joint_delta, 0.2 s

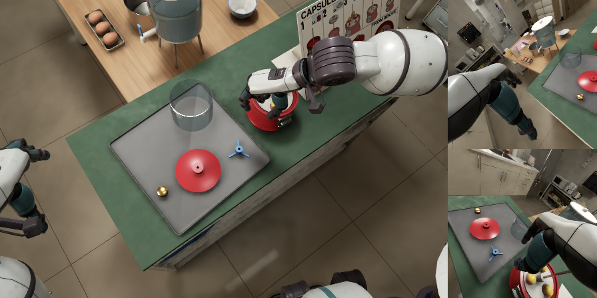R joints 127 22 -81 105 83 -64 32, 650 197 177, -9 6 -99, 55 84 0, 26, tips 21 26 153, 22 91 155, 9 54 92. L joints 30 76 56 102 82 -106 0, 492 697 326, 0 0 -100, -100 0 0, 119, tips 21 14 152, 30 -130 154, 6 -130 154. Torso joints 332. Camera 271 401 962, 34 -10 -93, -21 -98 3

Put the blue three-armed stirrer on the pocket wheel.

R473494499515470518602501t500500500m500500500
